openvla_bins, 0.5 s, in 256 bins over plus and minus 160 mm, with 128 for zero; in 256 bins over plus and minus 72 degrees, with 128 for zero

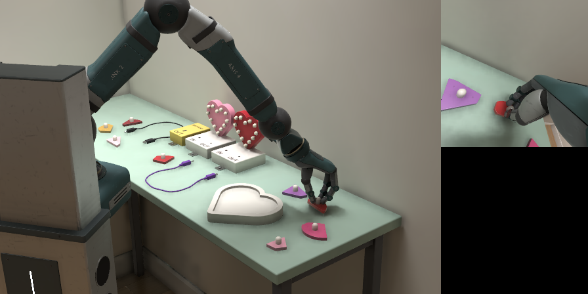R 239 124 1649, 2 93 38, 99 -7 12, 7, tips 15 36 124, 24 56 126, 7 58 125. Base. Camera 775, -3 -93 -38

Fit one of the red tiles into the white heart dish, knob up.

127 123 126 128 128 128 0 128 128 128 128 128 128 128 128 128 128 128 128
